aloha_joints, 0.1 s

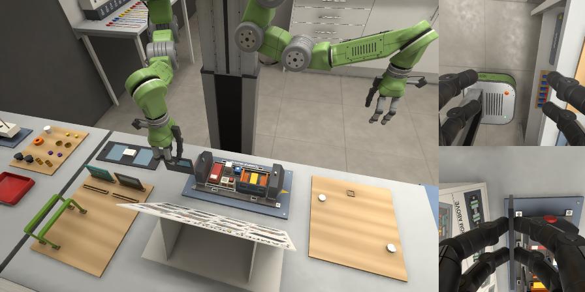R joints -21 -4 76 40 125 144 -35, 505 -22 204, 0 3 -100, -100 0 0, 0, tips 19 -8 146, 18 8 146, -18 7 146, -18 -8 146. L joints 80 -22 85 51 119 149 -139, 150 590 200, 0 0 -100, 100 5 0, 69, tips 18 43 147, 18 -42 146, -18 -42 147, -18 42 146. Torso joints 827. Base. Camera 909 287 776, -63 -23 -74, -28 96 -6
[1.401, -0.391, 1.484, 0.889, 2.077, 2.607, -2.420, 0.55, 0.018, 0.043, 0.147, 0.018, -0.042, 0.146, -0.018, -0.042, 0.147, -0.018, 0.042, 0.146, -0.374, -0.076, 1.331, 0.689, 2.181, 2.508, -0.607, 0.00, 0.019, -0.008, 0.146, 0.018, 0.008, 0.146, -0.018, 0.007, 0.146, -0.018, -0.008, 0.146, 0.827, 0.000, 0.000, 0.000]

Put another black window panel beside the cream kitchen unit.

[1.401, -0.391, 1.485, 0.888, 2.077, 2.607, -2.421, 0.55, 0.018, 0.043, 0.147, 0.018, -0.043, 0.146, -0.018, -0.043, 0.147, -0.018, 0.043, 0.146, -0.480, -0.013, 1.263, 0.702, 2.194, 2.510, -0.501, 0.00, 0.018, 0.004, 0.140, 0.018, -0.010, 0.137, -0.018, -0.011, 0.137, -0.018, 0.010, 0.137, 0.827, 0.000, 0.000, 0.000]
